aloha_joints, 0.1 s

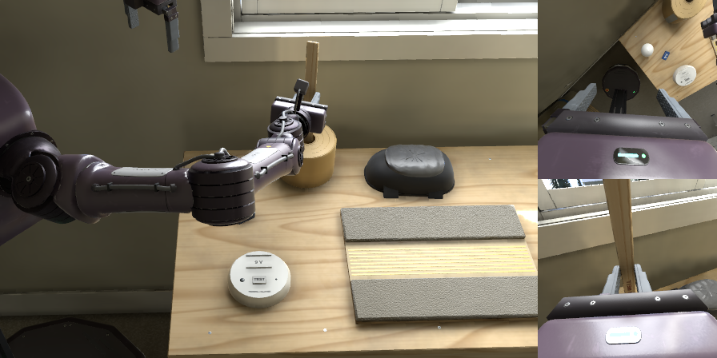R joints -55 120 28 100 18 -3 -77, 682 -261 231, 86 45 -24, 46 -89 0, 25. L joints 165 -8 -136 81 -32 81 -168, 441 -50 413, 0 0 -100, 0 -100 0, 110. Torso joints 673. Camera -255 -1007 1176, 52 48 -71, 68 -73 1
[2.876, -0.142, -2.375, 1.418, -0.562, 1.410, -2.925, 1.00, -0.959, 2.090, 0.492, 1.743, 0.311, -0.058, -1.352, 0.23, 0.673]

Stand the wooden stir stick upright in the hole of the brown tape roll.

[2.876, -0.142, -2.375, 1.418, -0.562, 1.410, -2.925, 1.00, -1.010, 2.161, 0.422, 1.704, 0.420, -0.084, -1.326, 0.01, 0.673]
